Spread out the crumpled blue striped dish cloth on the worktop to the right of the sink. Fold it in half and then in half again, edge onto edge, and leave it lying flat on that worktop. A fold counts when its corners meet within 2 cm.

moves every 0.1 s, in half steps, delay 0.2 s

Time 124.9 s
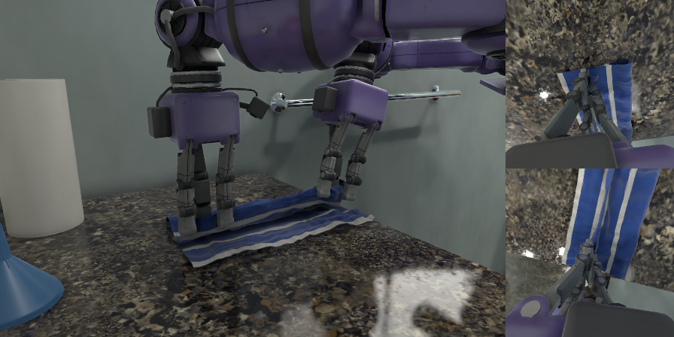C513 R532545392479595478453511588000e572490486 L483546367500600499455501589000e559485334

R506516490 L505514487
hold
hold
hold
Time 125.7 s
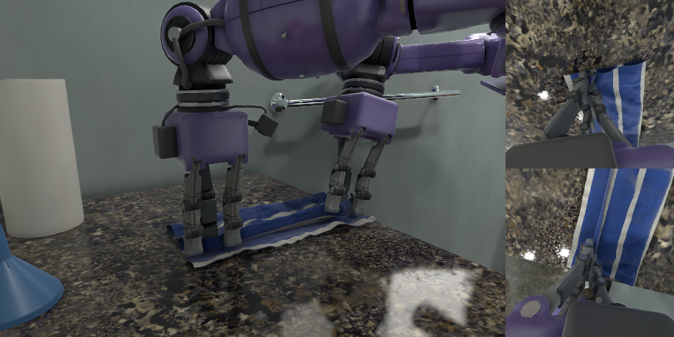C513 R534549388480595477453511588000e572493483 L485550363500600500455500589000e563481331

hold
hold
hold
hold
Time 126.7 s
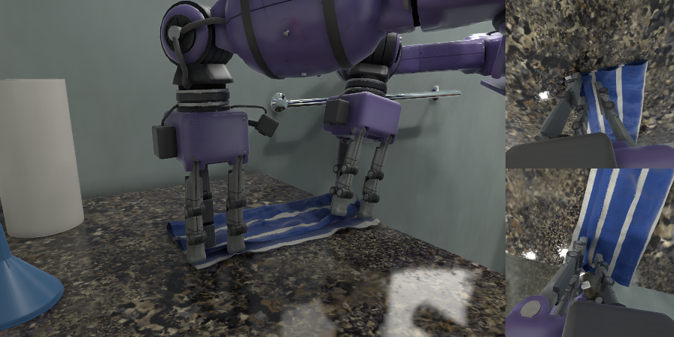C513 R535548387480595475453513587022e572493483 L485550361500600500455500589022e564480331

R520508456487498499500 L522498457
R520502456489498499500 L517486461498498499500e512414532
R517482466492500498500 L508456477500494500500
R508456482496500500500 L498432495500488500500
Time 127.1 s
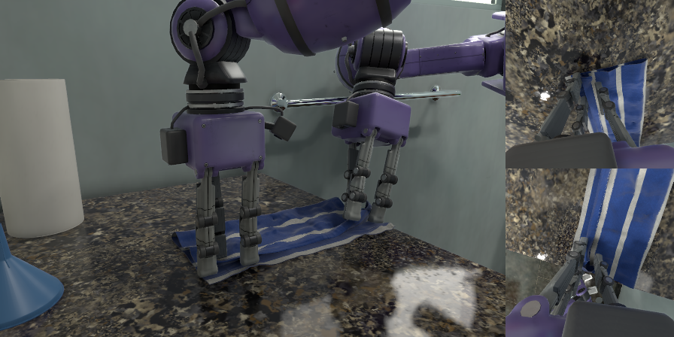C513 R538549382481592466452521585021e572496483 L489550353500600500455500589022e568463333

R500434512499500502500 L492436509500478500500
R492428539503500502500 L487458518498468499532
R476444558511502504500 L485478519498464499500
R468466565518502505500 L484488516500464500500
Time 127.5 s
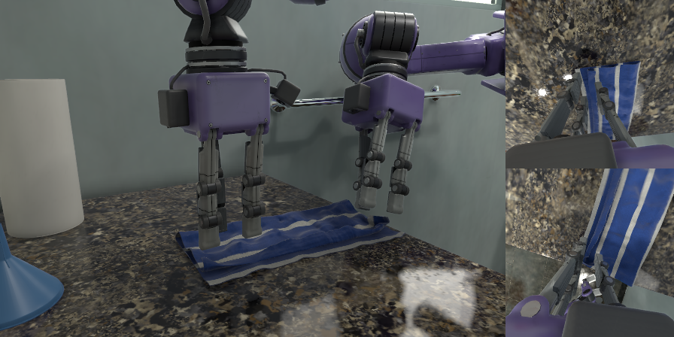C513 R541540377482591463452525584022e572493482 L490538350500600500446499584022e570451338

R471482550516502504500e500464516 L486492513502466501500e487502511
R481490533511502504500 L488494514500466500500e488496516
R490496517 L489494515500464500500e487494518
R497498505 L488496514500464500500e489492519
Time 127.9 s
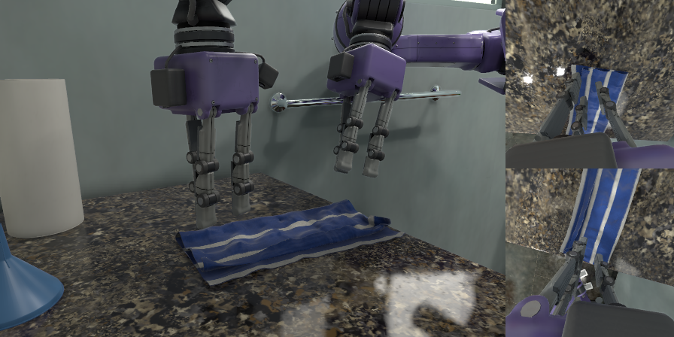C513 R536531389478593472452515587022e572484487 L487535354500600500425500566030e568452340

L488498514500466500500e488492521
L487496511500466500500e490490522
L489498512502466501500e490490522
L488498514501466503500
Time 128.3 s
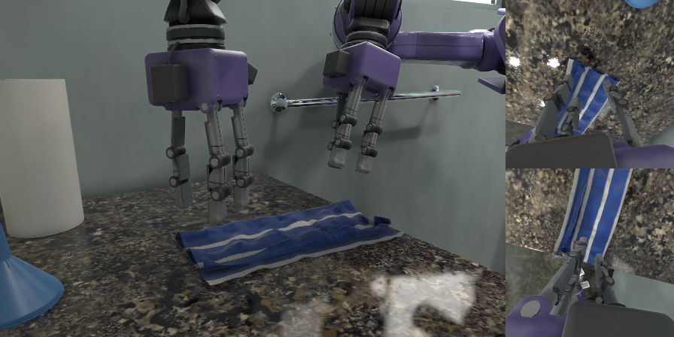C513 R535531392477594474453512587022e572483488 L485534356500600500412501547054e565450344

L489498512500464500500
L489496512500464500500
L489498512500466500500
L488498514500466500500e488500516
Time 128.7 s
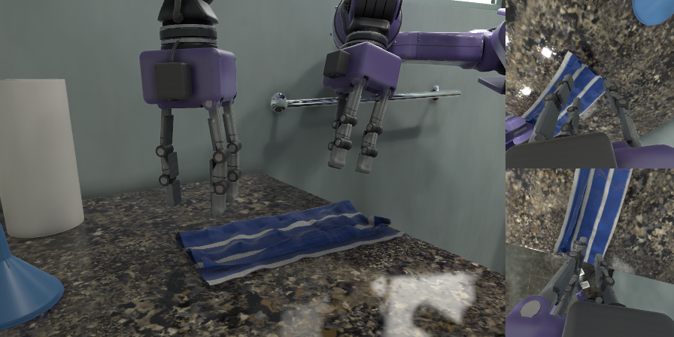C513 R535531391477594474453512587022e572483488 L482533360500600500402500518054e562448350

L488498514500466500500e491506508
L489498512500466500500e493508505
L489498512500466500500e492508507
L489496512499466502500e492504509
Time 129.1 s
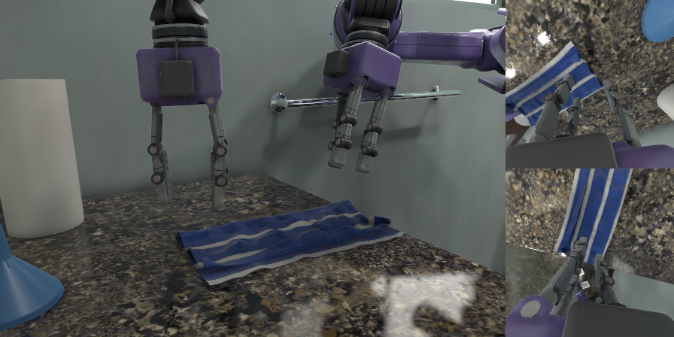C513 R535531391477594474453512587022e572483488 L479533362500600500400500491054e560448353

L490498513499466502500e493504508
L491498511500470500500e492506507
L493500505500478500500
L495500504500486500500
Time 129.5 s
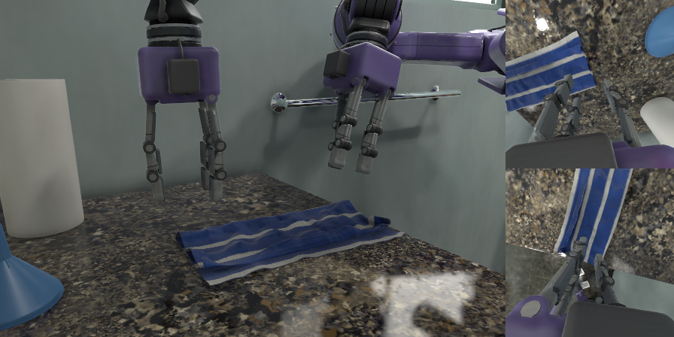C513 R535531391477594474453512587022e572483488 L477532365500600500406500465054e558450355

hold
hold
R500500500 L500500500502500501500
hold
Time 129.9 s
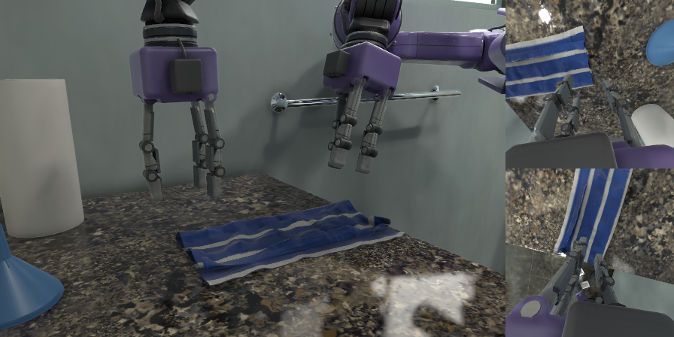C513 R535531391477594474453512587022e572483488 L476532366500600500411500454054e557450357

R498502499 L502502501500500500500
R494508490497500498500 L513508505
R487518479494500499500 L526514510
R479530465489498499500 L547526515
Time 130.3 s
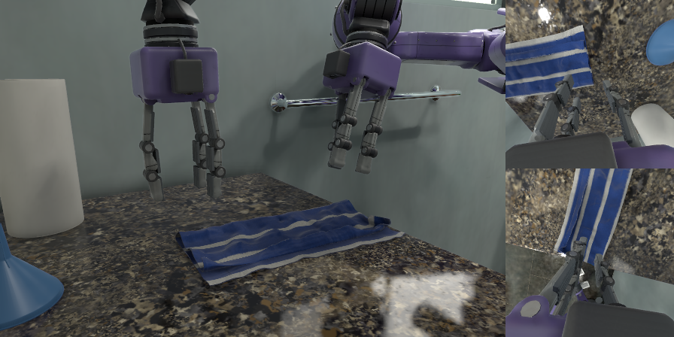C513 R535531391477594474453512587022e572483488 L476532366500600500411500454054e557450356

R475540456485498498500 L562534521
R478540462488498498500 L567540524
R485536473491500500500 L560538525
R493534484 L543534517
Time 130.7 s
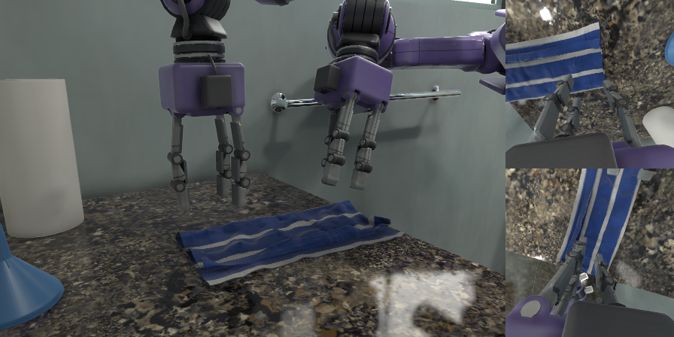C513 R530537384479592467452520586022e572489484 L485537370500600500411500454054e562449348

R498534495497500501500 L527530509
R499530497 L516532504
R501526498 L510532503
R501514498 L507528504
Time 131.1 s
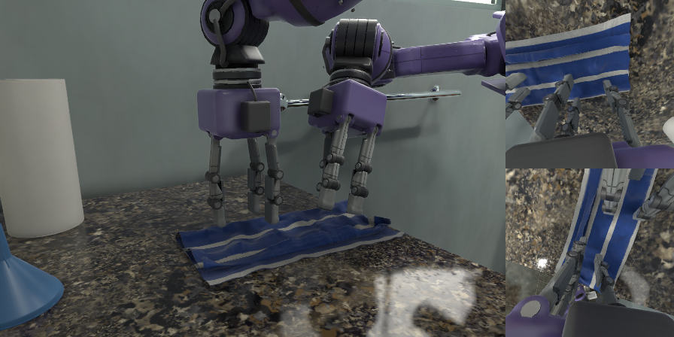C513 R528545380480591463452524585022e572495481 L495545374500600500411500454054e566450343

R503504499 L503522502
R512502495497500501500 L502514501
R520504489
R525504484496500500500e500500504 L501514498
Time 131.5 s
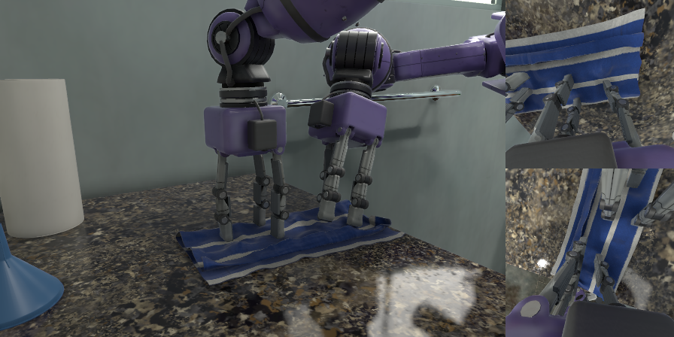C513 R529548380479591463452524584022e572498481 L496550375500600500411500455054e565451343

R531504481495498502500
R531504481493498501500
R531506481494500499500
R532506479494500499500
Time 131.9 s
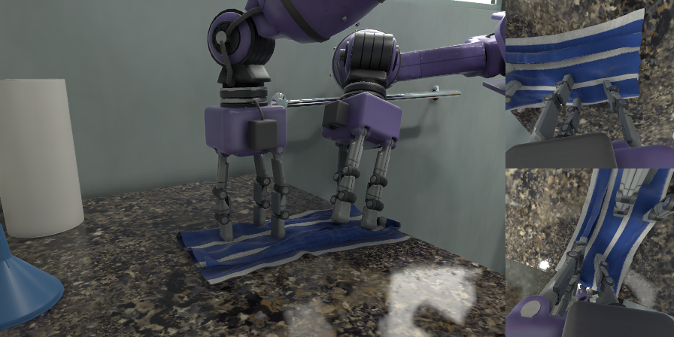C513 R533548378479589460452526584022e572498482 L497550375500600500411500455054e565451343

R534508476493498501500
R532510472494498499500
R497502498500500500500 L497502498
hold
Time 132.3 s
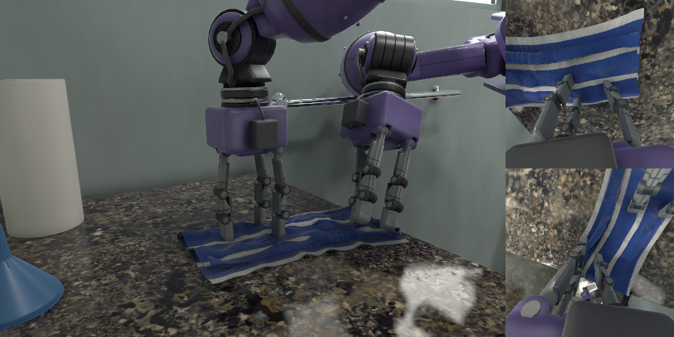C513 R539548374477587456451529582022e573499483 L497550375500600500411500455054e565451343

L496504500
hold
hold
R496502500500500500500e499492502
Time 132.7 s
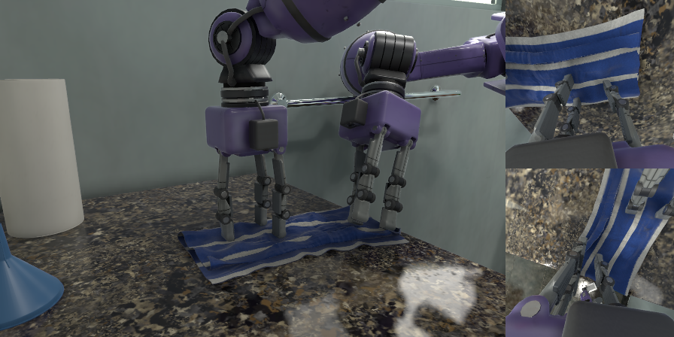C513 R539547375476587457451528583022e572499483 L497550375500600500411500454054e565452343

Re497482501
Re497476501
hold
R500500500
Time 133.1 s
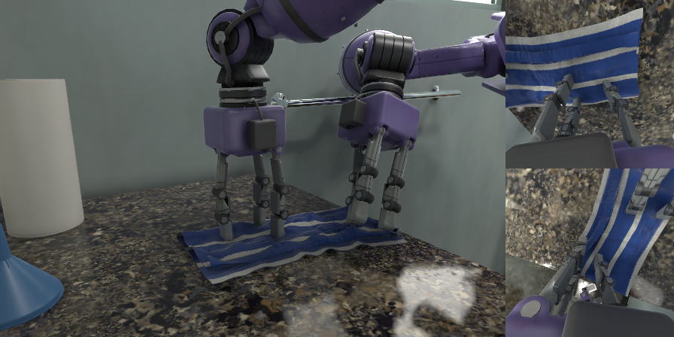C513 R538548375476587457451528583022e572497483 L496550375500600500411500454054e565452343

hold
hold
hold
R497482498 L499488497500500500490
R495464497 L499472497500500500490
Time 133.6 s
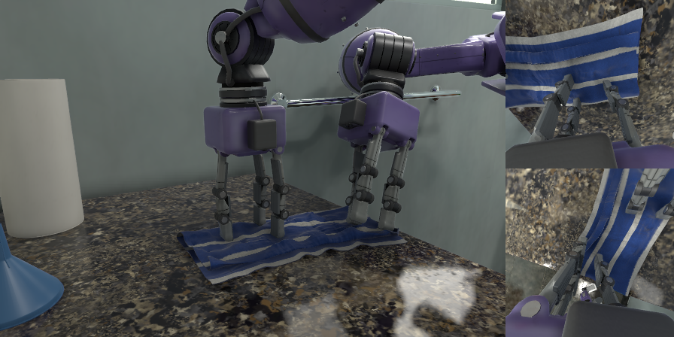C513 R538548375476587457451528583022e572496484 L496550375500600500411500454054e565451343

R493458496 L500464500500500500460
R495466497 L502470501500500500460
R497480498 L500482500500500500460
R498494499 L500496500500500500461
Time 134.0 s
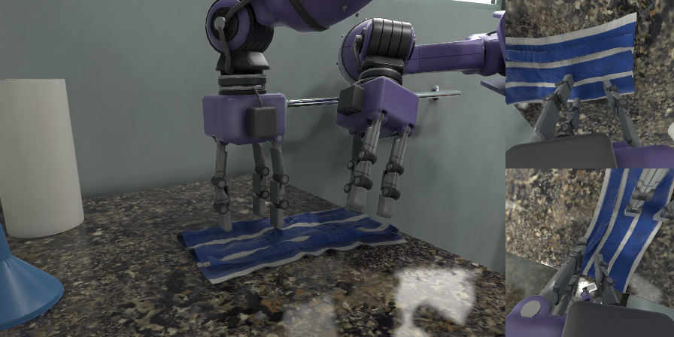C513 R537541374476587457451528583022e572493483 L496545375500600500411500454054e567450342

hold
L500500500
hold
hold
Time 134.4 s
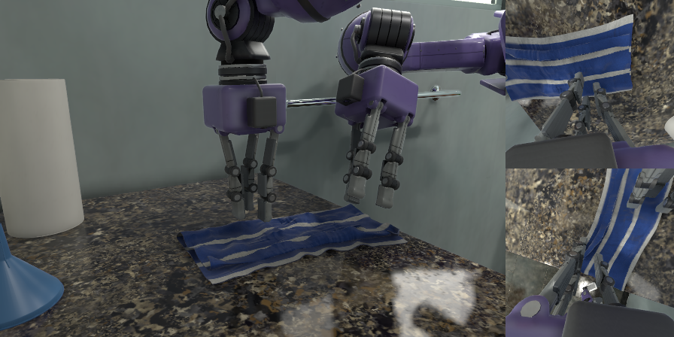C513 R537539374477587457451528583022e572491482 L496543375500600500411500454012e568449342

hold
R500496500 L500496500
R500486500e504510498 L500484500e501502489
R500470500e508510493 L499468502e503498479
R500456500502500501500e510498490 L499456502e503486479
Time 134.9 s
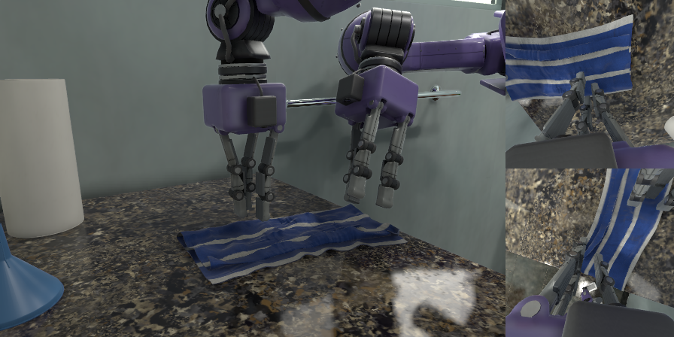C513 R537538374477587457451528583022e572491482 L496543375500600500411500454007e568449342

R500446500501500503500e511486488 L500446500499500502500e506476485
R500450500e512482491 L501448498e507466492
R500454500e512476491 L501452498e505452503
R501458498e512472491 L500456500502500501500e503442511
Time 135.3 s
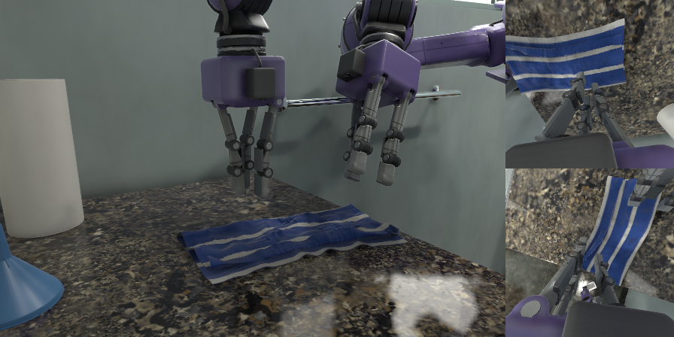C513 R537529374476587457451527583022e574491481 L496533375499600500411499455007e569446338

R500460500e514472492 L500460500e503440515
R500460500e517472491 L500460500e501438519
R500458500e518468489 L500456500e502434522
R500460500e520468489 L500458500e501434526
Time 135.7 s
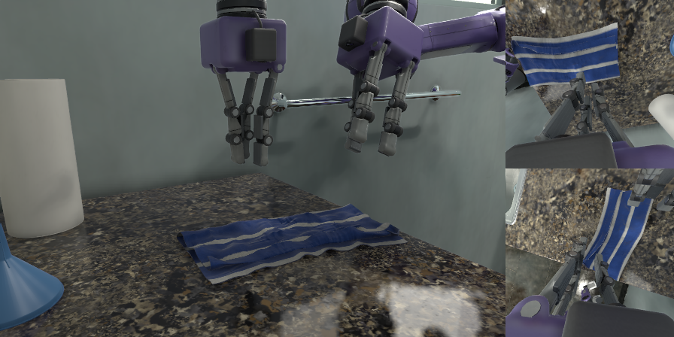C513 R537519374475587457451527583022e577485479 L496523375498600501411499455008e570434340

R500464500e523474488 L502466501e499440527
R500474500e526480487 L502478501498500499500e496446532
R500490500499500497500e523496488 L501494498499500497500e491466527
R500504500e514512492 L500506500499500497500e493492512
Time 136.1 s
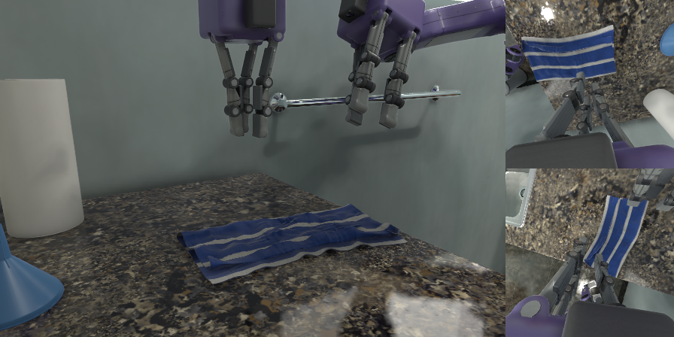C513 R537511374475587457451527583022e581478476 L496514375499600501411499455008e570420346

Le497504501
hold
hold
hold
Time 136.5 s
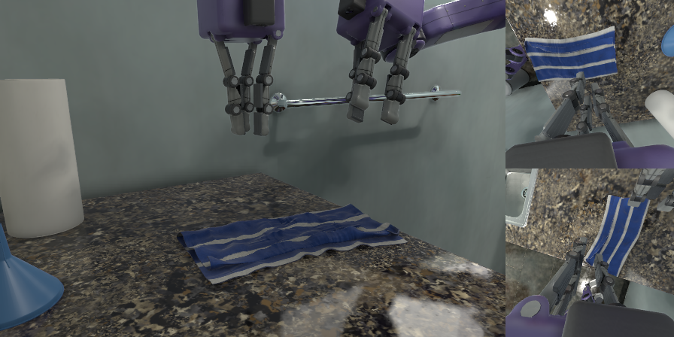C513 R537510374477587456451529583022e585479475 L497514375501600500411500455008e568416350

R495502518503500499500
R487508539506500497500
R480516564513500493500
R476520583517500491500
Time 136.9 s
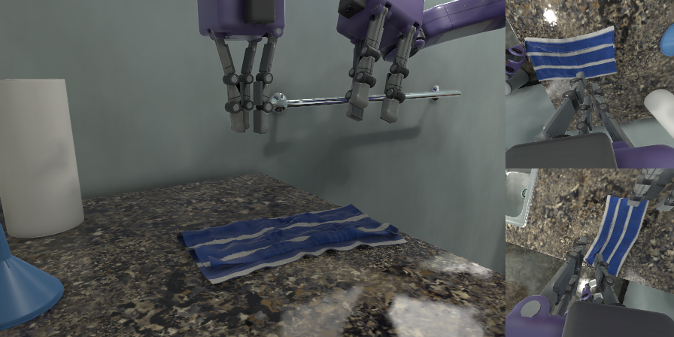C513 R537509375477587457451527583022e584479475 L497513375500600500411500455008e568416349

R474524595518500489500 L500498500
R472526599520500489500
R468532597521498487500 L503502499500506500500
R467536594523500488500 L509506500500514500500
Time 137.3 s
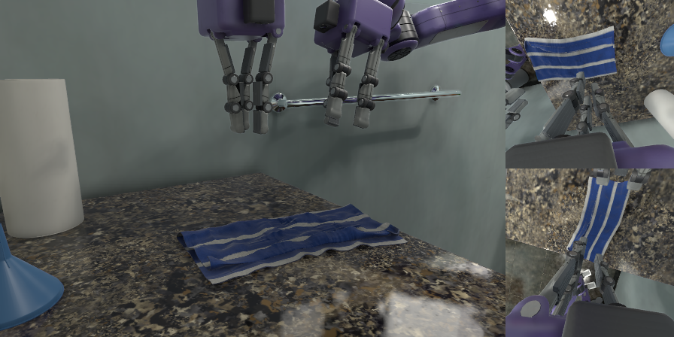C513 R532514392482593467453521586022e584478483 L496513375500600500411500455007e568416349

R467544591522500489500 L515510502500522500500
R468548585522500489500 L520510502500528500500
R468550581522500489500 L521512503500532500500
R470548570521500491500 L524514502500534500500
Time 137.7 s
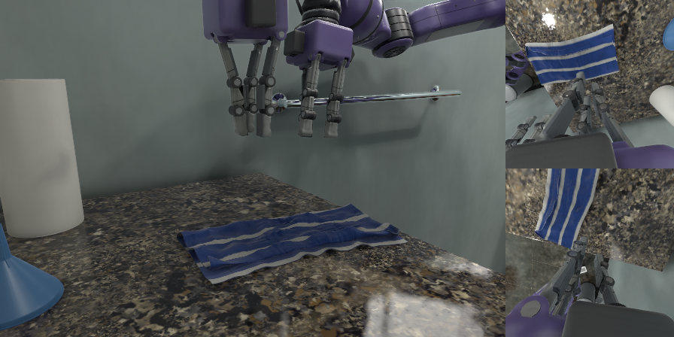C513 R524522413491598483454511588022e584476487 L498515375500600500407500464008e569416348

R476538551517500494500 L526516503500534500500
R486524533512500495500 L526516503500534500500
R493510517 L527516501501534498500
L526518503501534498500
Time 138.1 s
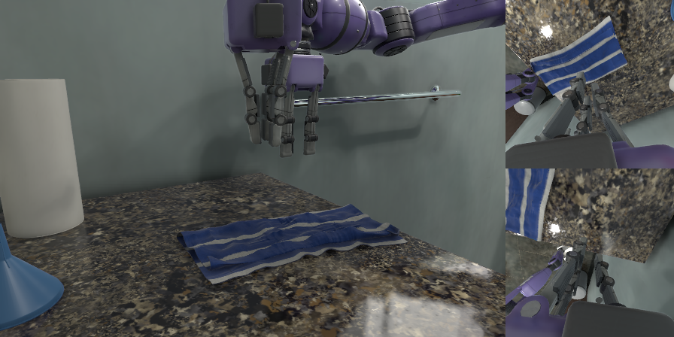C513 R518533429499600497454502589022e583475484 L503518376500600500401500488008e571418343

L526518503500534500500
L526520503498534499500
L529520502499534497500
L529520502499534497500
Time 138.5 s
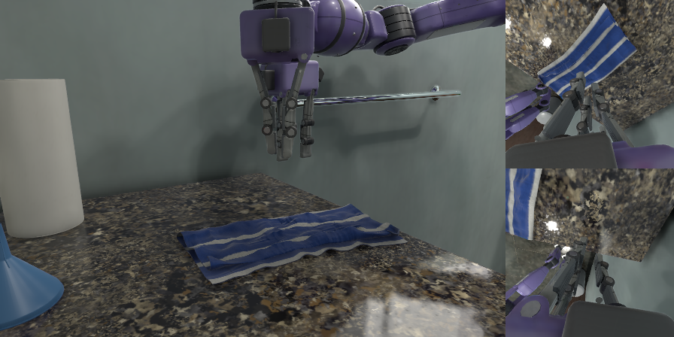C513 R517534431500600500454500589022e583475483 L509522376500600500401500515008e573420339

L529522502499536497500
L531524502499534497500
L531524502499534497500
L531524502498534496500
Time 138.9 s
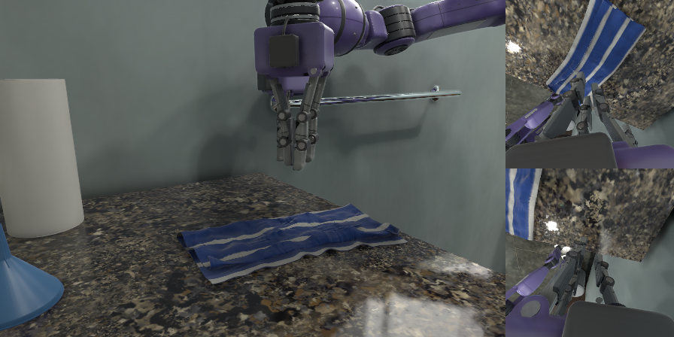C513 R517534431500600500454500589022e583475483 L515526377501600498409502541008e574422337

L531526502498534496500
L533526503498534496500
L534526501498534496500
L531526502499534497500
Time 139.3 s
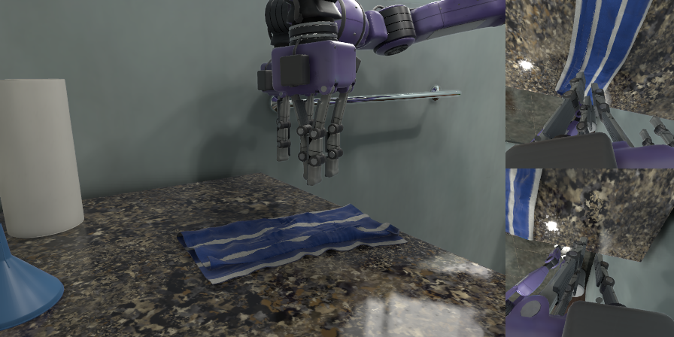C513 R517534431500600500454500589022e583475483 L522532377503600496422505563008e575423335

L529524502499532497500
L527522501498528499500
L521516500498522499500
L513510501499514497500
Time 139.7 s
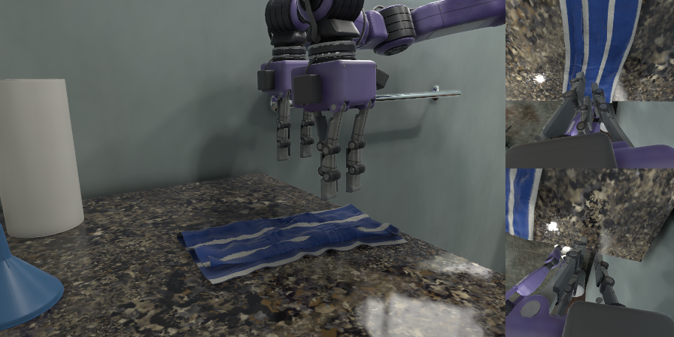C513 R517534431500600500454500589022e583475483 L529538378504600494441507581007e574424335

hold
L502502501500502500500
L500500500
hold
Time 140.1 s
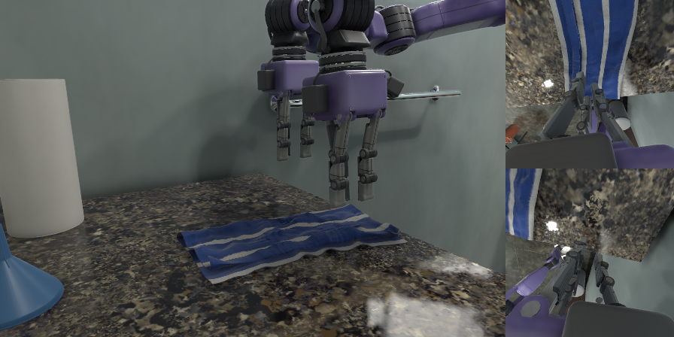C513 R517534431500600500454500589022e583475483 L532540378504600493451509587008e574424336

hold
hold
hold
L500498500
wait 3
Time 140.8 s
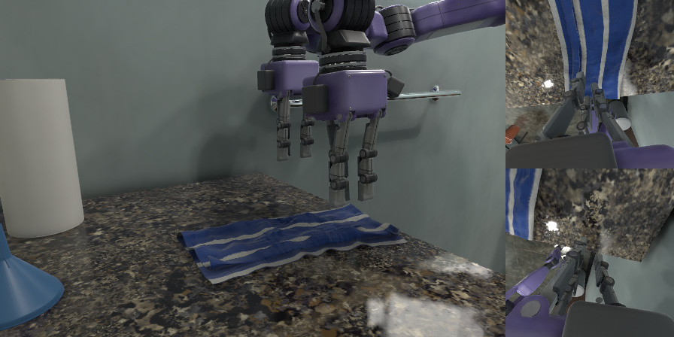C513 R517534431500600500454500589022e583475483 L532540378504600493451508587007e574424336

L500512500
L500526500
L500538500
L500542500
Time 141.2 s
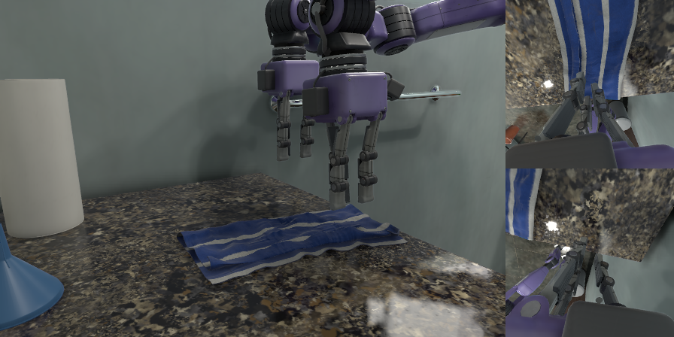C513 R517534431500600500454500589022e583475483 L533542378504600493451508587008e573424337

L500536500
L500524500500500500516
L500512500
hold
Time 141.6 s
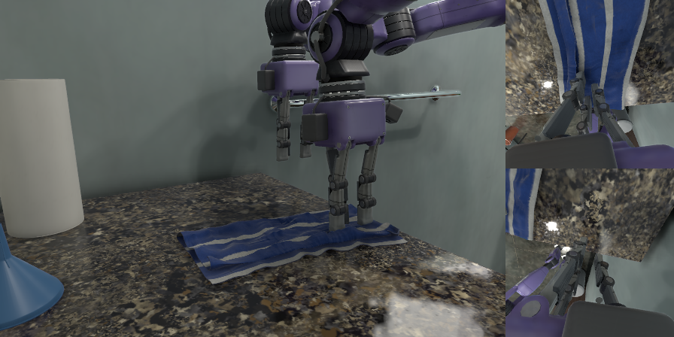C513 R517534431500600500454500589022e583475483 L533550378504600492452509587007e568423344

hold
hold
hold
hold
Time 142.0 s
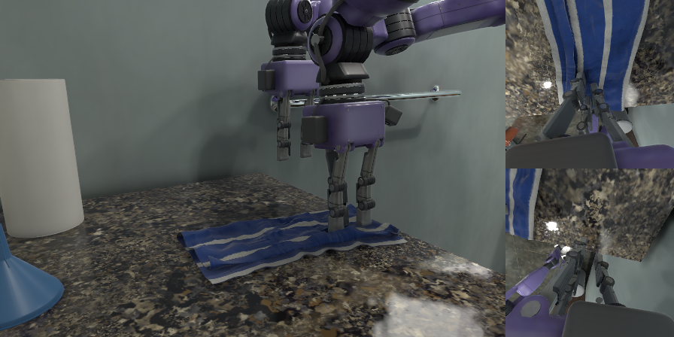C513 R517534431500600500454500589022e583475483 L532550378504600493452508587007e567424345

hold
L502504497500500500515
L504502493
L506502490500500500522
